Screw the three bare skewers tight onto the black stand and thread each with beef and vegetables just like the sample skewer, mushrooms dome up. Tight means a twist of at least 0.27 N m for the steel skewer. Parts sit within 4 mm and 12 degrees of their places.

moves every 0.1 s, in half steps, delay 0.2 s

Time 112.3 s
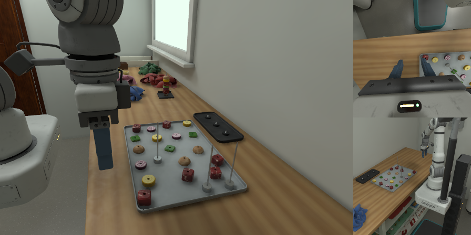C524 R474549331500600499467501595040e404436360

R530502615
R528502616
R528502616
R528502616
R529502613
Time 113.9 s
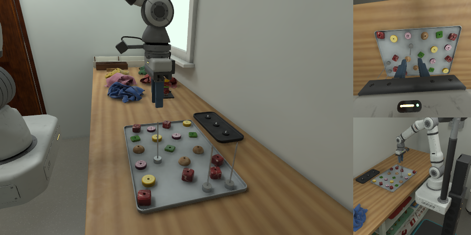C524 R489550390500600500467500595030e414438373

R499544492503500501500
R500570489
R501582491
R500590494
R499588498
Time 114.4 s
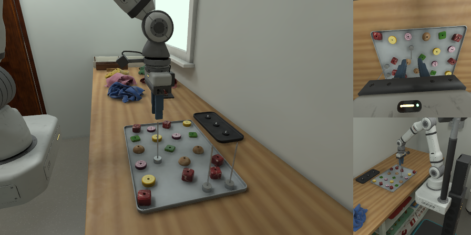C524 R489563388499600501467499595030e422441374

R500572500
R500550500
R500526500
hold
hold
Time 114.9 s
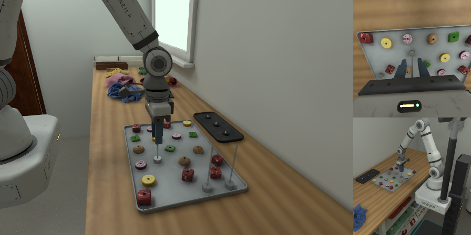C524 R489579388499600501467499595030e434446376

R498498501499500498470
hold
R500498500500500500500
hold
hold
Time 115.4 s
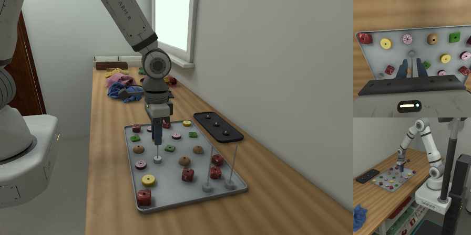C524 R489579388500600500467500595019e434446376

hold
hold
hold
R500480500
R502460504500498500500
R509440518500486500500
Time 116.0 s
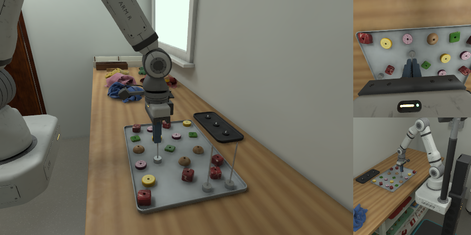C524 R489579388500600500467499595003e433445376

R520438539500470500500
R535458564500454500500
R544484581500442500500
R550500590500436500500
R550500590500434500500
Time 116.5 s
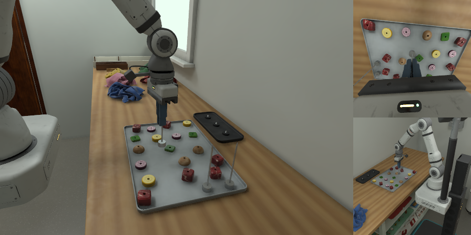C524 R493567396500600500450500586003e428443378

R549500588500434500500
R549500588502434499500
R550500590502434499500
R550500590502434499500
R549500588502434499500
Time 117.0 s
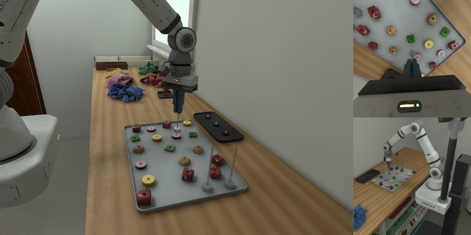C524 R507567421499600500408499538003e441453391

R549500588502434499500
R549500588501434497500
R550502590499434498500
R550502590500434500500
R549502588502436499500
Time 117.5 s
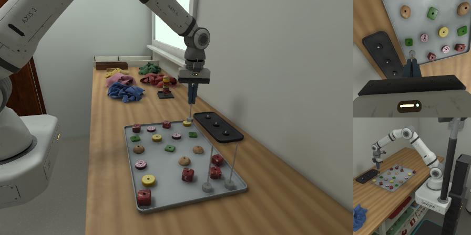C524 R519567442499600500401499485003e449462401

R549500588502436499500
R549502588501434497500
R547508584502436499500
R542514576502444499500
R527522551502464499500
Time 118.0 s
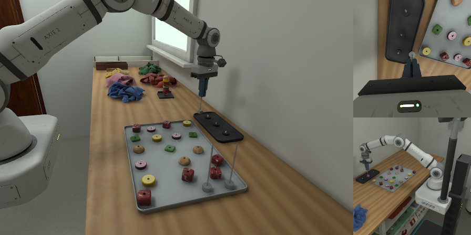C524 R532567465499600500427499432003e459481415

R515526526501482497500
R505516507
hold
R500500500500500500500
R500500500
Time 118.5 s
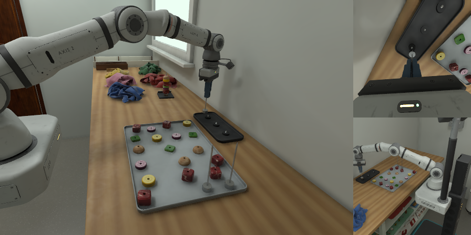C524 R538573476499600500449500414003e464499422

hold
hold
hold
hold
R508498493
R514496488
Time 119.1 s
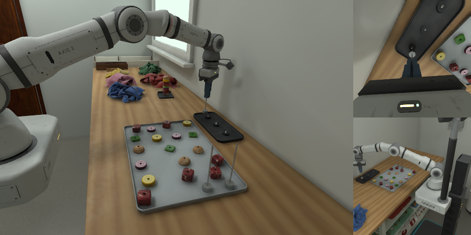C524 R538573476499600500449500414003e464499422

R518498486
R515498490
R509500494
R503498497
hold
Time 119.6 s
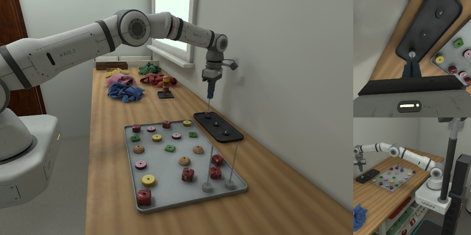C524 R542572474499600500449500414003e466501421

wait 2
R498500501
R498506501
R499508498
R499510498
R500508500
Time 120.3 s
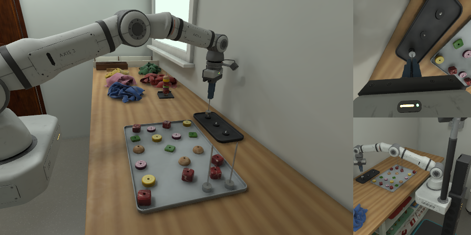C524 R542573474499600500449500414003e466501421

R500506500
R500506500
R499506498
R499498498
hold
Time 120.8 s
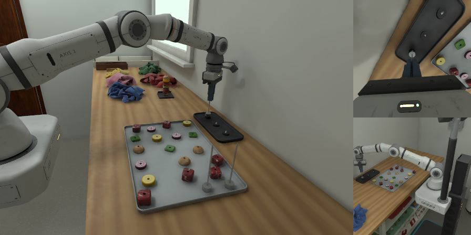C524 R542575474500600501449501414003e466502421

hold
hold
hold
hold
R499498498499546498500
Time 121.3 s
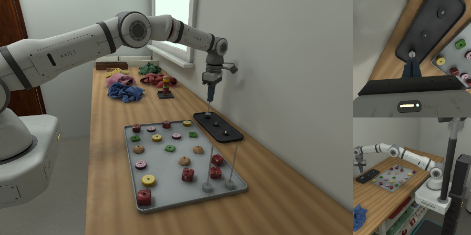C524 R542575474499600500449500414003e467502421

R499500498499590498500
R499500498499612498500
R499500498500612500500
R499500498500612500500
R499500498500614500500
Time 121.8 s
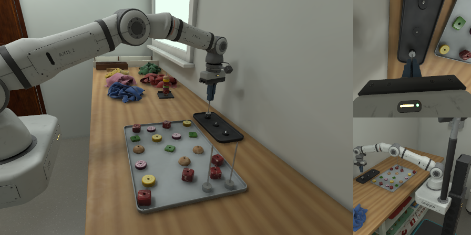C524 R542575473500600500409500459003e466501421

R497500499500614500500
R498502501500614500500
R498502501499614498500
R498502501500614500500
R498500501502612499500
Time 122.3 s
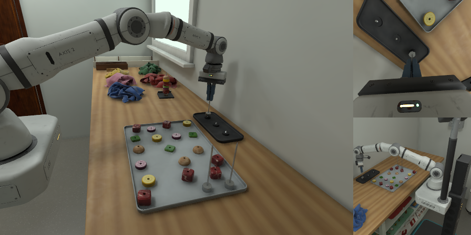C524 R541575473500600500417500556003e466500421

R500500500502612499500
R498500501500614500500
R501500502500606500510
R501500502500568500500
R500500500500528500500
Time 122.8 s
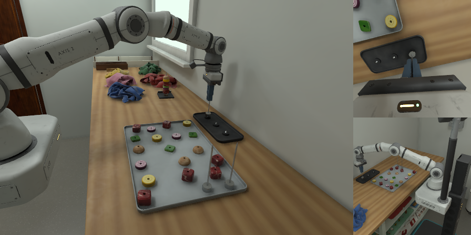C524 R541575474500600500504500600003e465499421

hold
R498500501500492500500
R500500500500454500500
R500500500500412500500
R499500498497390499500
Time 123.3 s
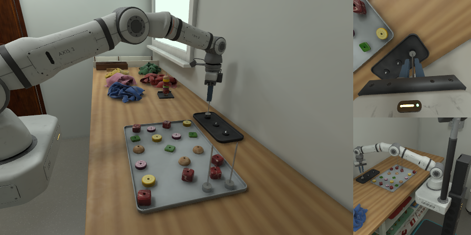C524 R541575474500600500520500598013e465500421

R500498500497386499500
R500498500500386500500
R502500499500388500500
R502500499500388500500
R500498500497386499500
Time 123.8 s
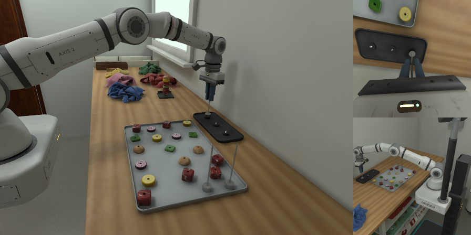C524 R541575474500600500430500571013e466500421

R500500500499386498500
R500498500499386498500
R500498500500386500500
R500500500498386501500
R502502499497388499500
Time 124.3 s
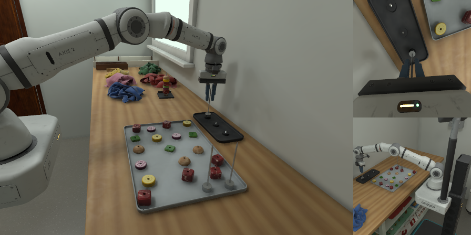C524 R541575474501600500401501488013e466500421

R502500499499394498500
R500498500500432500500
R500498500500474500500
hold
R500498500500500500487
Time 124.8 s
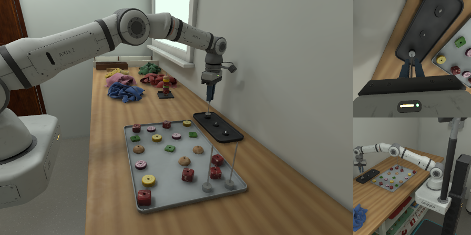C524 R541575474500600500448500415013e466501421

hold
hold
hold
R497500499502508499500
R497500499502546499500
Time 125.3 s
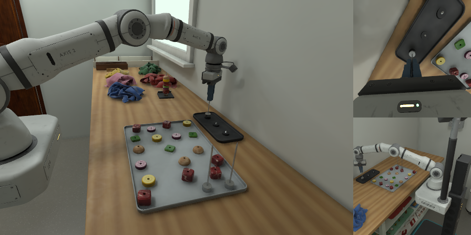C524 R542575474500600500449500414003e466501421

R497500499502586499500
R499500498502608499500
R499500498502614499500
R500500500502616499500
R500500500502616499500
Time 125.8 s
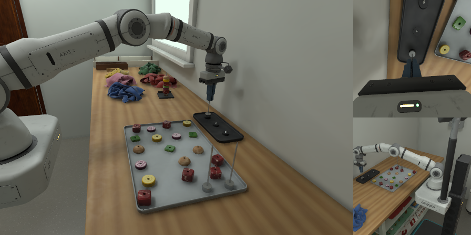C524 R541575474500600499409500458003e466501421

R500500500502614499500
R500500500502612499500
R502500499502612499500
R502500499501614497500
R502500499501614497500
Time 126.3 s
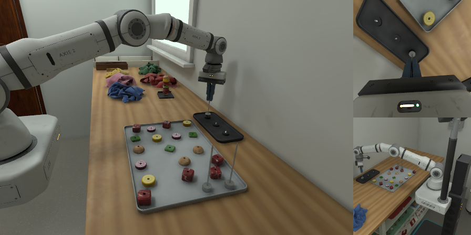C524 R541575474499600499417500556003e466501421

R504500498501614497500
R504500498501614497500
R504500498501606497510
R503500497501568497500
R503500497501528497500
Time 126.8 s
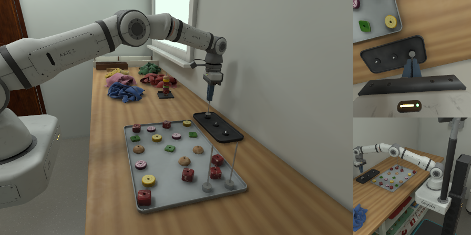C524 R541575474499600500504500600003e466501421

hold
R501498502499492498500
R501500502500454500500
R500500500500412500500
R499498498500390500500
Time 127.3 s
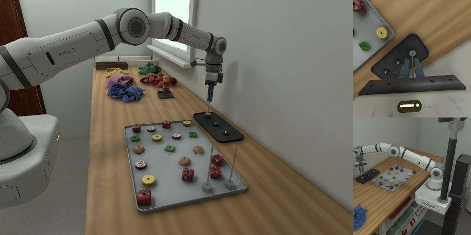C524 R541575474500600500523500597013e466500421

R500498500499388498500
R500500500499388498500
R500500500497386499500
R498498501498386501500
R498500501498386501500
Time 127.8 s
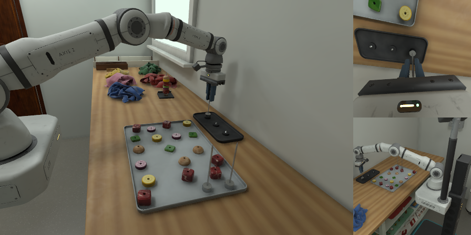C524 R541575474501600500430500572013e466500421

R500500500500386500500
R499500498499386498500
R500498500499388498500
R500498500500388500500
R500500500498386501500
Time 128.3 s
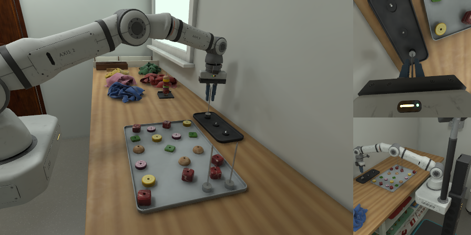C524 R541575474500600500403500477013e466500421

R500500500499394498500
R498500501499432498500
R500498500500474500500
hold
R500500500500500500487
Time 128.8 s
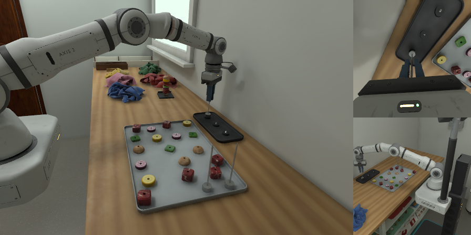C524 R541575474501600500449500414013e466501421

hold
hold
hold
R499498498502508499500
R499498498502546499500
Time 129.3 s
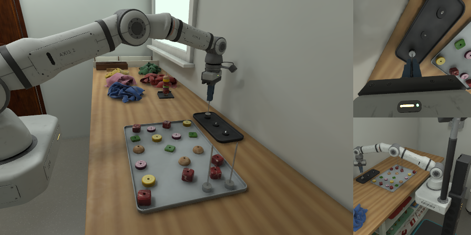C524 R541575474500600500450500414003e466501422

R499498498502586499500
R499498498502608499500
R499498498502614499500
R502498499502616499500
R502498499502616499500
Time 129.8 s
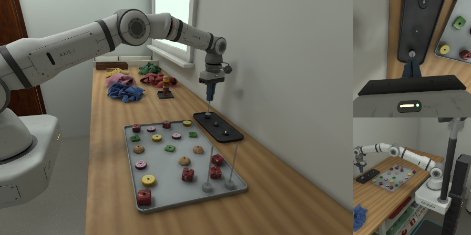C524 R541575474500600499409500458003e466501422

R502498499502614499500
R502498499504614498500
R502498499504614498500
R502500499501616497500
R504498498501616497500
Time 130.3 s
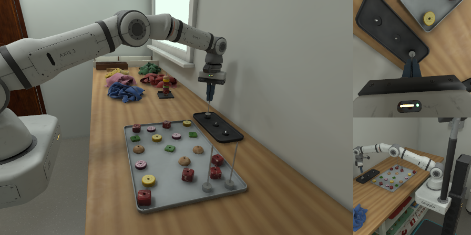C524 R541575474499600499417500555003e466501422

R504498498501614497500
R504498498501614497500
R504498498501606497510
R503498497501570497500
hold
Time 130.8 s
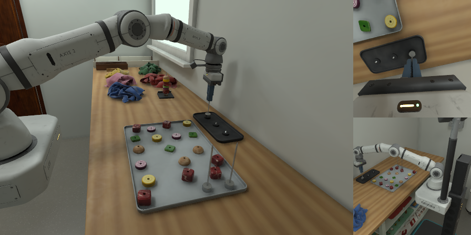C524 R541575474499600500504500600003e466502422

hold
R501500502
hold
hold
hold
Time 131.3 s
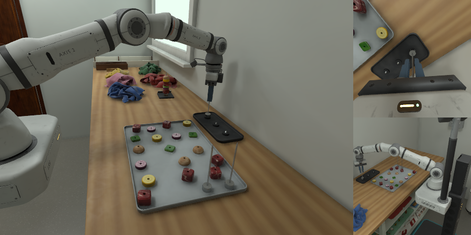C524 R541575474500600500524500597013e466501421

R500498500500456500500
R500500500500410500500
R499500498499388498500
R497500499499386498500
R498498501497386499500
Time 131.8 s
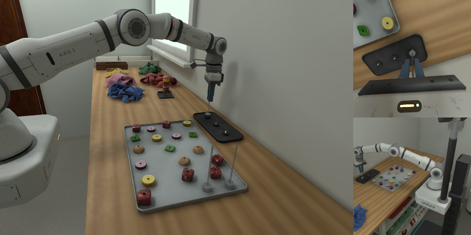C524 R541576474500600500474500596013e466500421

R500500500498386501500
R500502500498388501500
R499500498500388500500
R498498501499386498500
R500498500499386498500
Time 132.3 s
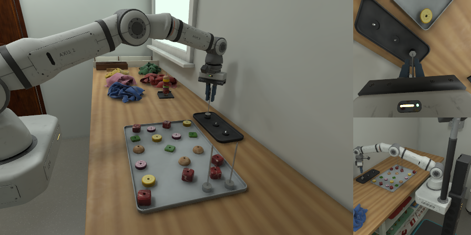C524 R541576474500600500404500528013e466501421

R500500500497386499500
R500500500498386501500
R500500500500386500500
R500498500500394500500
R499498498500432500500
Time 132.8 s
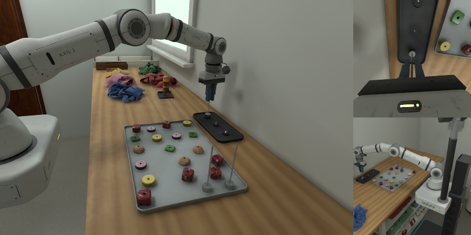C524 R541576474500600500420500440013e466501421

hold
hold
R500498500499500498487
hold
R498498501500500500500
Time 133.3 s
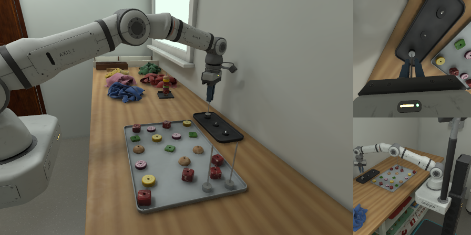C524 R541576474500600500450500414013e466500421

R500500500
hold
hold
R499500498502508499500
R499500498502546499500
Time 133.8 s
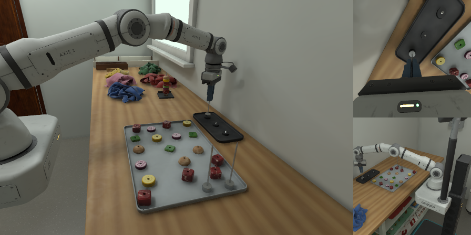C524 R541575474500600500450500414003e466501422

R499500498502588499500
R499500498502610499500
R500500500502614499500
R500500500502614499500
R502500499504614498500
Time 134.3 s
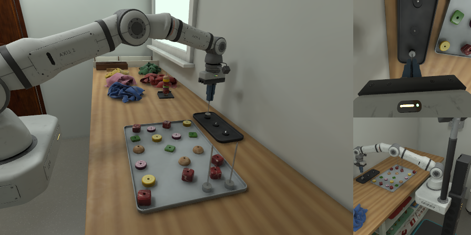C524 R541575474500600499405500468003e466501422

R502500499504614498500
R502500499504614498500
R502500499504614498500
R502500499501614497500
R504500498501614497500
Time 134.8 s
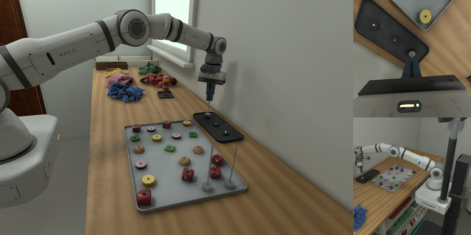C524 R541575474499600500423500564003e466501421

R504500498501614497500
R504500498501614497500
R504500498501606497510
R503500497501568497500
hold
